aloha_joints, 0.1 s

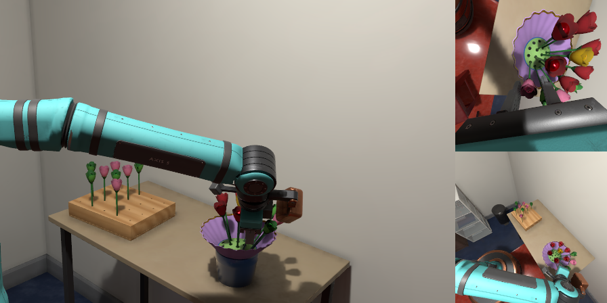R joints 60 -3 107 30 72 4, 447 -453 192, 47 14 -87, 83 27 49, 39. Base. Camera -539 -761 735, 88 34 -32, 38 -93 6
[1.045, -0.050, 1.862, 0.525, 1.249, 0.068, 0.36, 0.000, 0.000, 0.000]

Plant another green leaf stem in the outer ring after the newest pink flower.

[1.046, -0.050, 1.860, 0.525, 1.252, 0.068, 0.36, 0.000, 0.000, 0.000]
